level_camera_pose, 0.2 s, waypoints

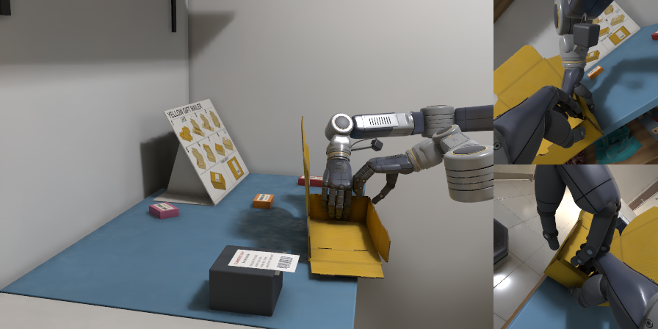R 255 410 1310, 0 100 1, -13 1 -99, 4, tips 14 37 123, 21 55 124, 4 56 123, -12 56 121, -27 56 109. L 313 354 1289, -36 93 11, 90 37 -24, 27, tips 15 -26 124, 22 -67 126, 4 -68 126, -13 -68 122, -27 -71 109. Base. Camera 1253, 0 21 98, 100 -1 0
R564602578500600501487501401004t500500500i500500500m500500500r500500500l500500500 L578589572464593511590537476027t500500500i500500500m500500500r500500500l500500500 B500500500

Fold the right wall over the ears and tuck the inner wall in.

R563603578500600500487500401000t501527487i499486493m500494497r501494497l501499500 L578585572467594509591534476070t500523500i500471498m501473499r500483501l500481500
